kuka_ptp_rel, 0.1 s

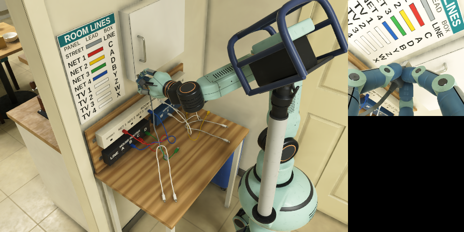R joints -58 -4 106 90 -67 -16, 453 259 617, 97 -18 -19, -7 -88 48, 5, tips 0 -14 146, 2 1 145, -13 8 145. Torso joints 301. Base. Camera -186 913 1200, 46 -61 -64, -80 -60 -1

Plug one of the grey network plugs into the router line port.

PTP_REL {A1 0.63, A2 -2.60, A3 1.89, A4 0.20, A5 0.60, A6 -0.79}
GRIP(0.0)
SET_thumb({thumb_x 0.0, thumb_y -0.3, thumb_z 1.0})
SET_index({index_x 1.1, index_y 0.8, index_z 0.4})
SET_middle({middle_x -1.9, middle_y -0.1, middle_z 0.9})
